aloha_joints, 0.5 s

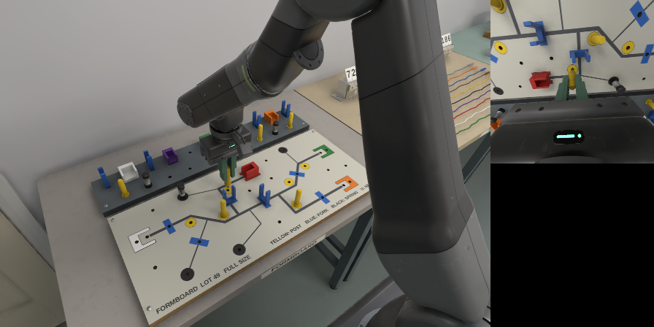R joints -13 41 89 0 50 13, 553 47 61, 0 0 -100, 0 100 0, 12. Torso joints 434. Base. Camera 100 306 591, 60 -41 -69, -55 -83 2
[-0.227, 0.715, 1.549, 0.000, 0.877, 0.231, 0.11, 0.434, 0.000, 0.000, 0.000]

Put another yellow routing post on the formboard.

[-0.229, 0.727, 1.552, 0.000, 0.862, 0.233, 0.00, 0.434, 0.000, 0.000, 0.000]
